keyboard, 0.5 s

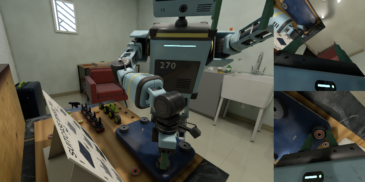R 101 359 349, 0 100 1, -13 1 -99, 46. L 280 -74 394, 0 100 0, 98 0 -21, 110. Base. Camera 439, 1 31 95, 100 -3 0

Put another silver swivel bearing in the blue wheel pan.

R> a33 r18 q5
